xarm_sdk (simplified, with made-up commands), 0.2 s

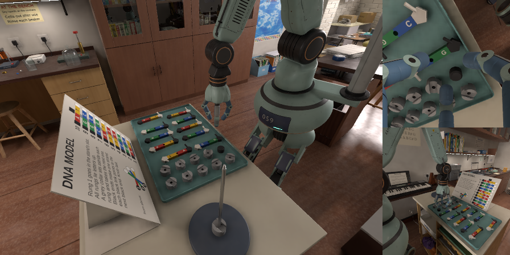R 296 -110 109, 0 0 -100, -21 98 0, 44, tips 0 -30 146, 26 15 147, -25 15 146. Base. Camera 754 290 520, -51 -62 -60, -75 66 -5
arm.set_servo_cartesian([295.8, -109.8, 108.7, -180.0, -0.3, -168.0])
arm.set_gripper_position(260)
arm.move_thumb(0.0, -30.3, 146.4)
arm.move_index(25.7, 14.9, 146.5)
arm.move_middle(-25.3, 14.7, 146.1)
base.move(0.0, 0.0, 0.0)

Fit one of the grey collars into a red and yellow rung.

arm.set_servo_cartesian([309.5, -81.7, 98.7, -180.3, 0.1, -167.0])
arm.set_gripper_position(267)
arm.move_thumb(0.0, -30.6, 146.1)
arm.move_index(26.1, 15.0, 146.2)
arm.move_middle(-26.1, 15.0, 146.2)
base.move(0.1, 0.0, 0.0)
